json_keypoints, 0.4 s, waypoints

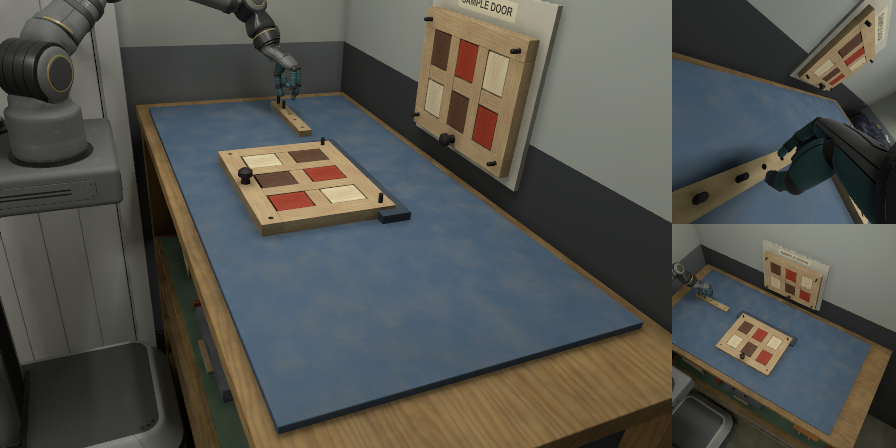R 579 130 74, 0 -1 -100, 52 -85 1, 13, tips 12 22 104, 13 57 106, 6 36 62. Base. Camera 155 -1141 482, 36 79 -49, 92 -38 6
{"arm": {"points": [578.4, 131.6, 193.9, 570.3, 144.0, 73.7, 587.4, 116.0, 74.1], "thumb": [12.3, 21.5, 104.1], "index": [12.9, 57.4, 105.9], "middle": [5.7, 36.4, 61.9]}, "base": [0.0, 0.0, 0.000]}

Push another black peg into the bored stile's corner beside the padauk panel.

{"arm": {"points": [578.9, 159.5, 178.6, 570.6, 173.2, 58.6, 587.2, 145.1, 58.7], "thumb": [12.4, 21.5, 104.1], "index": [12.8, 57.3, 105.9], "middle": [5.6, 36.7, 61.4]}, "base": [-0.1, 0.0, 0.000]}
